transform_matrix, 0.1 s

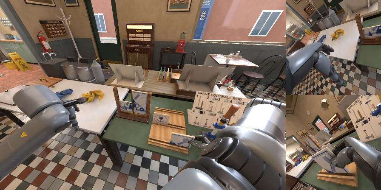R 219 -456 135, 72 66 -20, 69 -72 11, 2, tips 17 36 123, 24 55 125, 6 54 125, -13 52 121. L 541 71 361, 0 0 -100, -100 0 0, 96, tips 17 13 122, 29 -106 123, 6 -107 125, -18 -107 121. Base. Head -32 38. Camera 123 -46 726, 67 -42 -61, -53 -85 0
right matrix: 0.069 0.688 0.723 0.219 0.215 -0.718 0.662 -0.456 0.974 0.110 -0.197 0.135; gripper: 0.002; thumb: 0.017 0.036 0.123; index: 0.024 0.055 0.125; middle: 0.006 0.054 0.125; ring: -0.013 0.052 0.121
left matrix: 0.000 -1.000 0.000 0.541 -1.000 0.000 0.000 0.071 0.000 0.000 -1.000 0.361; gripper: 0.096; thumb: 0.017 0.013 0.122; index: 0.029 -0.106 0.123; middle: 0.006 -0.107 0.125; ring: -0.018 -0.107 0.121
base: 0.000 0.000 0.000
head: -0.561 0.657

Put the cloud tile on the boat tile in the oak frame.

right matrix: 0.063 0.688 0.723 0.219 0.210 -0.717 0.664 -0.456 0.976 0.110 -0.190 0.145; gripper: 0.000; thumb: 0.022 0.073 0.105; index: 0.022 0.035 0.115; middle: 0.006 0.043 0.119; ring: -0.012 0.045 0.118
head: -0.559 0.658
